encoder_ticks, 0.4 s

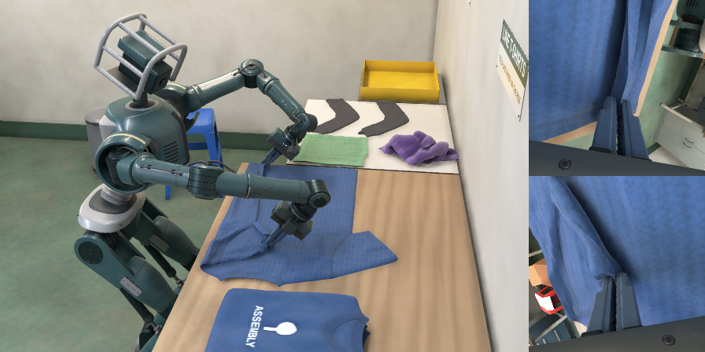R joints 100 29 -119 58 -53 110 -66, 473 -263 830, -62 1 -79, 79 1 -62, 3. L joints 109 39 -124 90 -46 100 -50, 370 232 833, -67 -1 -74, -74 0 67, 4. Torso joints 248. Base. Camera 756 -1795 1836, -17 87 -46, 98 18 -2
3190,2382,694,2708,1443,3297,1299,3,3285,2496,633,3070,1523,3187,1483,4,248,0,0,2048

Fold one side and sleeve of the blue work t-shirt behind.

3185,2371,695,2685,1441,3304,1289,1,3284,2495,633,3066,1523,3190,1480,0,248,0,0,2048
